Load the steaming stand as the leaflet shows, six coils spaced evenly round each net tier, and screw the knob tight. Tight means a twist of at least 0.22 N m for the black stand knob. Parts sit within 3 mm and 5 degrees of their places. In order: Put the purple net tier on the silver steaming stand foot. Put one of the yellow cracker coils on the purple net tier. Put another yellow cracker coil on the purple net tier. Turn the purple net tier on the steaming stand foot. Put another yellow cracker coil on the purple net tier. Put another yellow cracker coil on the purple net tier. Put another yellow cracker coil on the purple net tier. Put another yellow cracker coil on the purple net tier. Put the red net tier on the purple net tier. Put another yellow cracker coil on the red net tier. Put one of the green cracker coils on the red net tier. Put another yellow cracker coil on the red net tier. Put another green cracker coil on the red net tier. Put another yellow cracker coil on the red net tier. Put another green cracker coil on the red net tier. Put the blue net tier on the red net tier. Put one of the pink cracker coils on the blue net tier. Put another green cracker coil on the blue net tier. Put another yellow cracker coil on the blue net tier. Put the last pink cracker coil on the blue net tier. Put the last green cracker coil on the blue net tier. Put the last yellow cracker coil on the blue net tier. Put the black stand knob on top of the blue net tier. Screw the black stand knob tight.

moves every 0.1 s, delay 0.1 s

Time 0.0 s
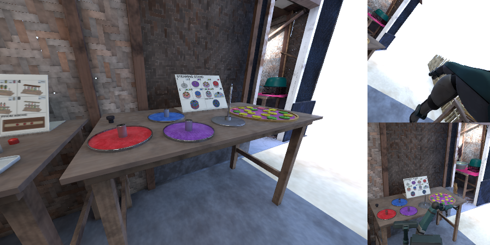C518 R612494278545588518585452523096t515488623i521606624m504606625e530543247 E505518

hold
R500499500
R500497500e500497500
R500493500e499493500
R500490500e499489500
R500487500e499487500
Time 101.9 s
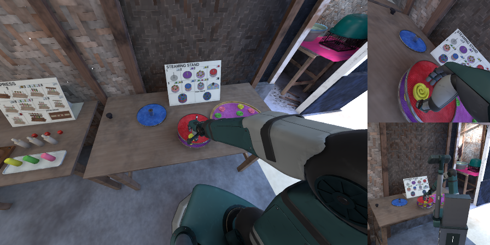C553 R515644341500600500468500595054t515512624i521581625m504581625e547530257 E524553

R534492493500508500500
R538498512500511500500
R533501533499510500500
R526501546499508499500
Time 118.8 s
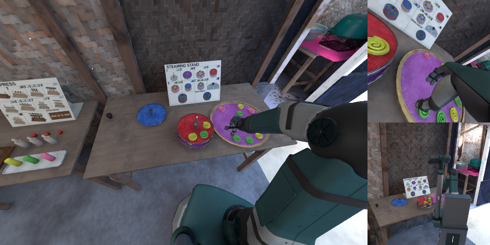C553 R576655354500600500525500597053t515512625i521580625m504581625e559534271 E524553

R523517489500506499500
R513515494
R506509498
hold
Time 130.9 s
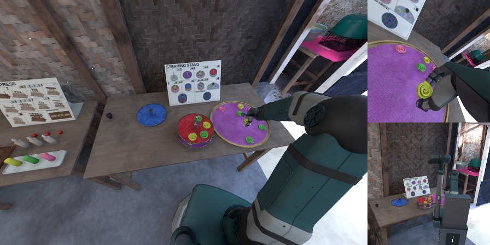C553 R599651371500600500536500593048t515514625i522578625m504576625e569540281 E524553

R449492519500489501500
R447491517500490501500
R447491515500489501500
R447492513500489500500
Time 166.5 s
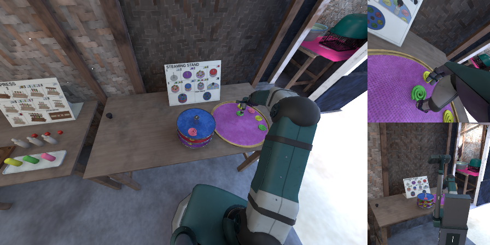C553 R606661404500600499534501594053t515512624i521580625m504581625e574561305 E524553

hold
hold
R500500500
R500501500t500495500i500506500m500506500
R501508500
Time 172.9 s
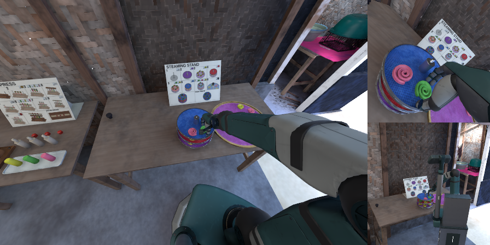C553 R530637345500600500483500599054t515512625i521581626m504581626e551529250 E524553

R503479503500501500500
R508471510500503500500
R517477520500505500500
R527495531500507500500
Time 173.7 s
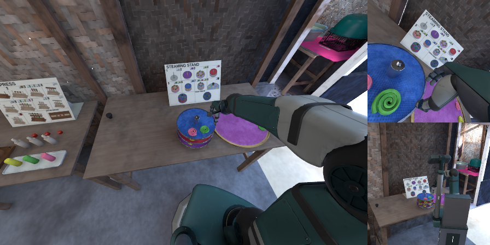C553 R544629361500600500497500600053t515512625i521581626m504581626e552530258 E524553

R538518537501507500500
R537518538501507500500
R537518538501506500500
R536518538501506499500
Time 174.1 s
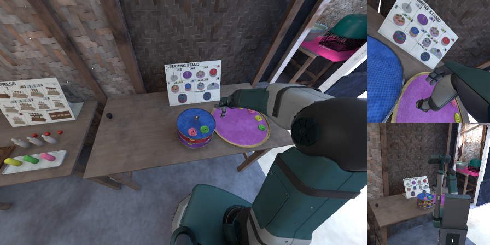C553 R559637378500600499509501600053t515512625i521581626m504581626e555535276 E524553

R537518538501506500500
R538518537501506500500
R539518536501505500500
R540517534501505499500
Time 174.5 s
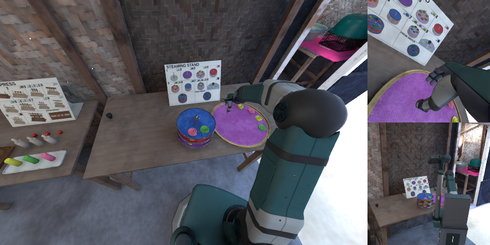C553 R574644394499600499518501598053t515512625i521581626m504581626e561545291 E524553

R541517532501505500500
R542517531501506500500
R543517530501505500500
R544517529501505499500
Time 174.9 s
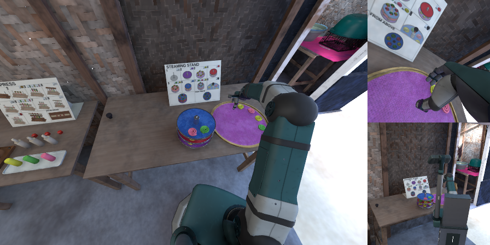C553 R591651408499600499526501597053t515512625i521581626m504581626e568558304 E524553

R542516527501505499500
R539515522501505500500
R530515516
R519515510501502499500
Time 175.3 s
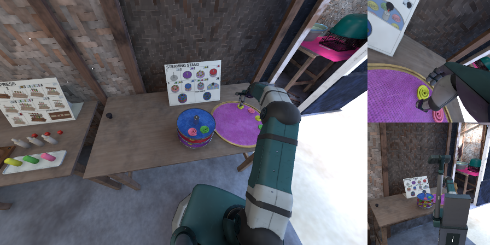C553 R609658419499600499533501595053t515512625i521581626m504581626e576574313 E524553

R509512505
hold
hold
hold
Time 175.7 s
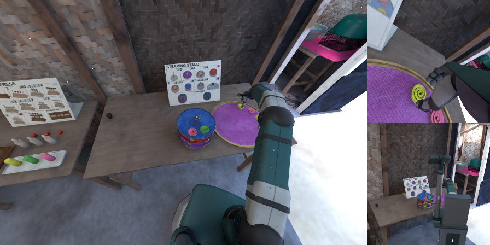C553 R614663422500600500534500594053t515512625i521581626m504581626e579581316 E524553

hold
R501508500t500496500i500504500m501504500
R501514500
R501515500
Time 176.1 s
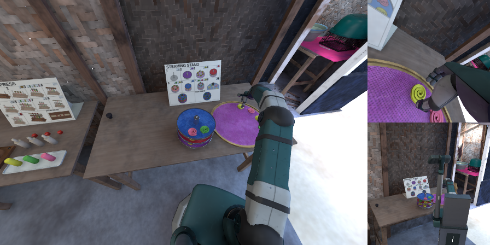C553 R614664422500600500534500594055t515512625i521582626m504582626e579582316 E524553

R500512498
R499508497
R498505496
R499502497
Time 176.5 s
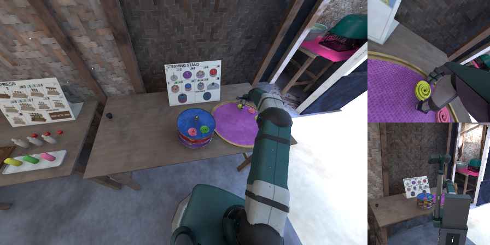C553 R614669422500600500534500594061t515509625i521585626m504584626e579584317 E524553

R500501499
hold
hold
R500499500t500504500i500497500m500495500
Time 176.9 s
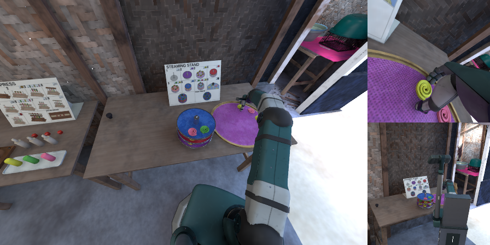C553 R614670421500600500534500594061t515509625i521585626m505584626e579583316 E524553

hold
R500499500t500504500m500495500
Rt500504500i500496500m500494500
Ri500496500m500495500
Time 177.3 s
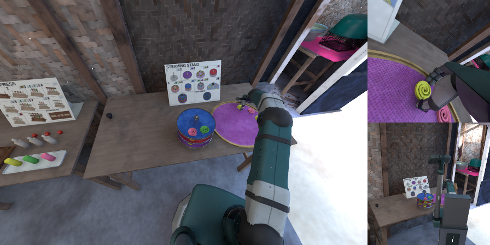C553 R614670421500600500534500594053t515513625i521582626m505579626e579583316 E524553

Rt500499500i500495500m500499500
Ri500494499
Rt500502499i500499499m500498499
Rt501507499i500498499m500497499
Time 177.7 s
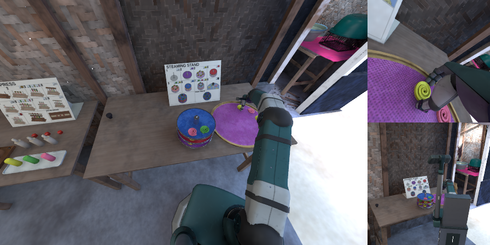C553 R614670421500600500534500594051t515511625i521577625m505577626e579583316 E524553

Rt501512499i500496500m500496499
R500498500t501512499i500494500m500496499
R500492500i500493499m500495499
R499484499m500494499
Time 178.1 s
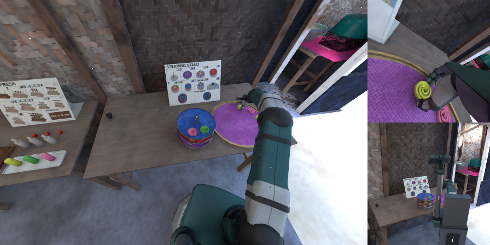C553 R614669421500600500534500594048t515514624i521578626m504577625e579583316 E524553

R493473497t500511499
R485465495500498500500m500495499
R472466490500496500500
R461471485500495500500
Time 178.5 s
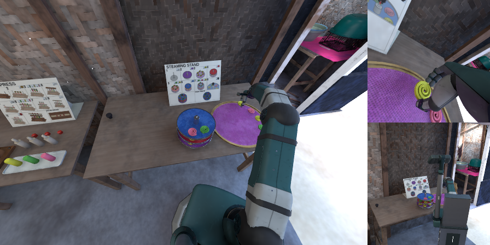C553 R609657419500600500532499595048t515513624i521577625m504576625e577575313 E524553

R454477480499494500500
R452481477499494500500
R451483476499494501500
R451482474499493501500
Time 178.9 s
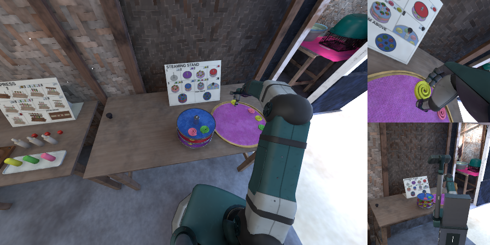C553 R590648411500600501524499597048t515513624i522577625m504576625e569559305 E524553

R452482473499493500500
R454483471499493500500
R455483469499493500500
R456482468499493500500
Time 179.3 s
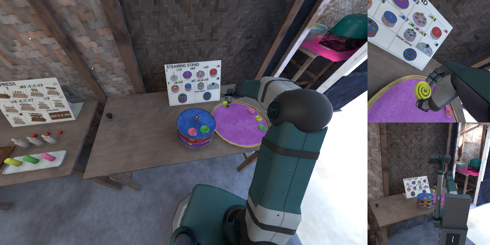C553 R571640398500600501514499599048t515513624i522577625m504576625e560547294 E524553

R457481466499493501500
R458481464499493501500
R460481463499493500500
R461481461499492500500
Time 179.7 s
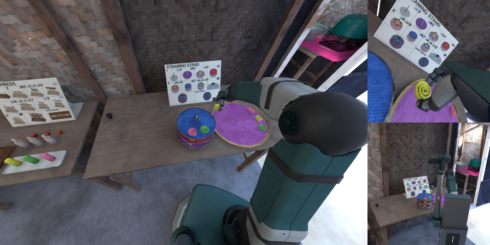C553 R553632383500600500503500600048t515513624i522577625m504576625e554537279 E524553

R463483459499492500500
R466488460499493501500
R474506468499495501500
R482523478499496500500
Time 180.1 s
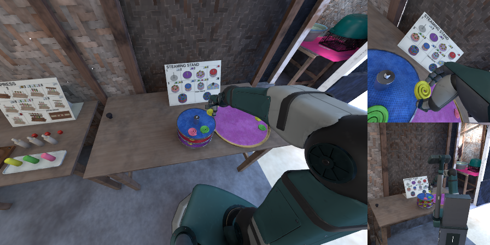C553 R539626367500600501492499600048t515513624i522577625m504576625e551531263 E524553

R490527489
R495520497
R498511499
R499504500500500500500
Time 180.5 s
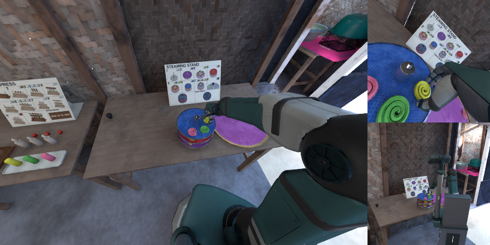C553 R536636362500600500490500599048t515513624i522577625m504576625e550531263 E524553

hold
hold
Rt500509499i499495500m500496499
Rt500503500i500498500m500499500
Rt500499500i500501500m500501500
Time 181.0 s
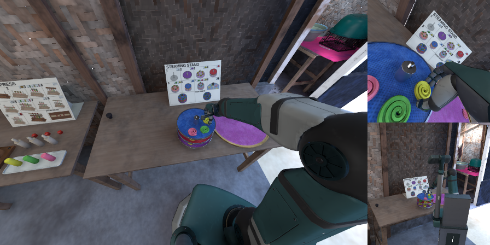C553 R536636362500600500490500599048t515513624i521578625m504576625e550531264 E524553

Rt500498500i500502500m500503500
Rt500498500m500502500
Rt500499500i500501500
R500498500
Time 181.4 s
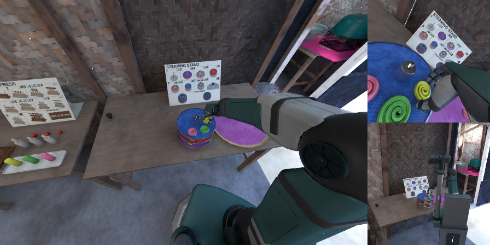C553 R536636362500600500490500599053t515511624i521580625m504578625e550531264 E524553

R500491500t500501500m500503500
R502482501t500502500i500501500
R508475509500502500500m500502500
R516475518500504500500
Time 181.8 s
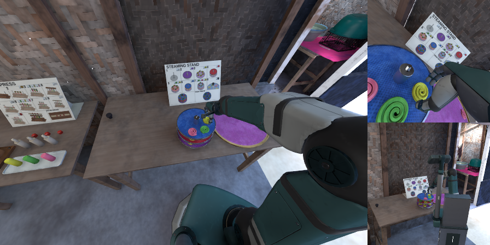C553 R536632363500600500490500599054t515511624i521580625m504581625e550531262 E524553

R526490528500506500500
R534508534500508500500
R539518536500509500500
R542520534501509500500
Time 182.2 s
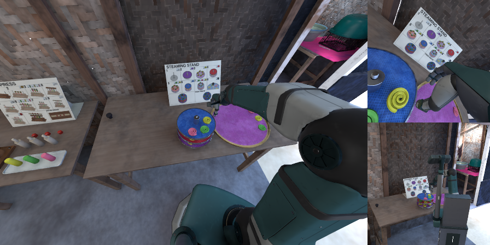C553 R546628374500600499498501600053t515512624i521581625m504581625e552533268 E524553

R545520531501508500500
R546520530501508499500
R547520529501508499500
R549519527501508500500
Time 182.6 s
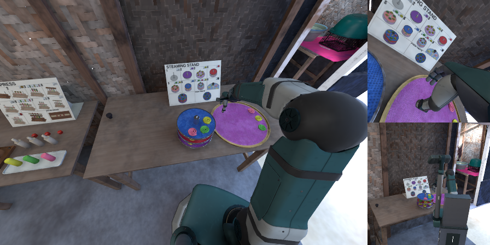C553 R563636388500600499511501599053t515512624i521581625m504581625e556539283 E524553

R550519524501508500500
R550519522501508499500
R551519520501507499500
R552518519500507499500
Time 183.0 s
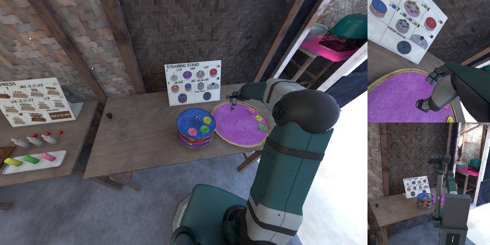C553 R584644398500600500522500597053t515512624i521581625m504581625e564548295 E524553

R553518517500508500500
R554518515501508500500
R554518512501507499500
R553518511501507499500
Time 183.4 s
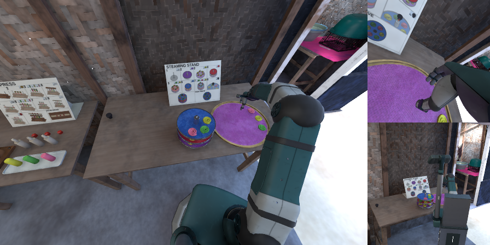C553 R605652406499600499533501594053t515512624i521581625m504581625e574559304 E524553

R549517509501507500500
R543515506501506500500
R530515503
R517515502501502499500
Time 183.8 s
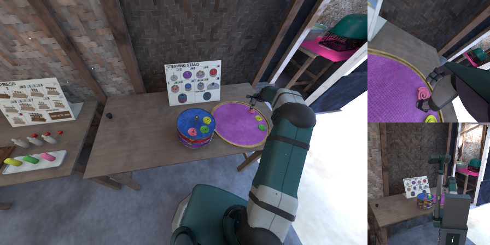C553 R626659410499600499543501591053t515512624i521581625m504581625e583572309 E524553

R508509500
R503503499
hold
R500500500
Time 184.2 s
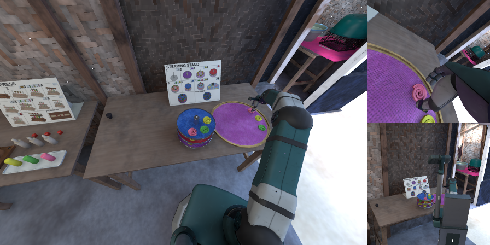C553 R630663411500600500544500590053t515512624i521581625m504581625e585575310 E524553

R500501500t500496500i500504500m500504500
R500508500
R500515499
R500515499
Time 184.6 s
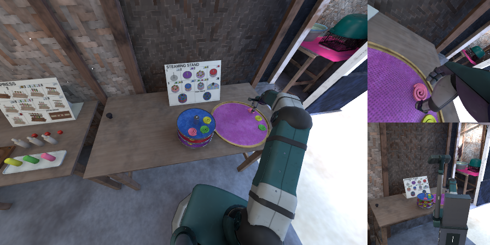C553 R630665411500600500544500590059t515509624i521584625m504584625e586576310 E524553

R499511498
R498508496
R497505495
R498502497
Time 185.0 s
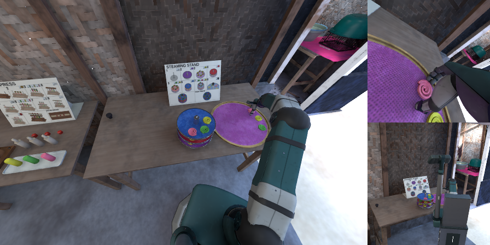C553 R630670409500600500544500590061t515509624i521585625m504585625e586578311 E524553

hold
hold
hold
Rt500506500i500495500m500495500
hold
